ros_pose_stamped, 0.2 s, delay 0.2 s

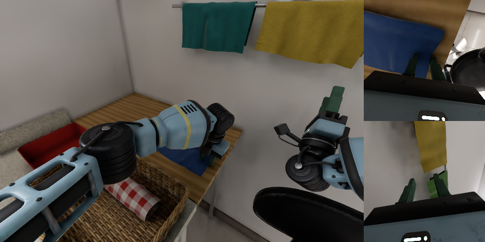R 603 -301 1206, 72 -33 62, -56 26 79, 45. L 598 -5 915, 6 10 -99, -46 -88 -11, 31. Base. Head 10 35. Camera 167 14 1392, 81 14 -57, 17 -99 0
right_pose: {position: {x: 0.6032, y: -0.3014, z: 1.2055}, orientation: {x: 0.368, y: 0.238, z: 0.484, w: 0.757}}
right_gripper: {position: 0.0447}
left_pose: {position: {x: 0.5977, y: -0.0049, z: 0.9149}, orientation: {x: -0.969, y: 0.241, z: -0.018, w: 0.054}}
left_gripper: {position: 0.0307}
base: {forward: 0.0000, left: 0.0000, turn_left: 0.000}
head: {pan: 0.173, tilt: 0.610}

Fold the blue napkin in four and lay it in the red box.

right_pose: {position: {x: 0.6040, y: -0.3007, z: 1.2052}, orientation: {x: 0.368, y: 0.239, z: 0.484, w: 0.757}}
left_pose: {position: {x: 0.6008, y: 0.0001, z: 0.9133}, orientation: {x: -0.970, y: 0.237, z: -0.016, w: 0.057}}
left_gripper: {position: 0.0496}
base: {forward: 0.0000, left: 0.0001, turn_left: 0.000}
head: {pan: 0.172, tilt: 0.607}
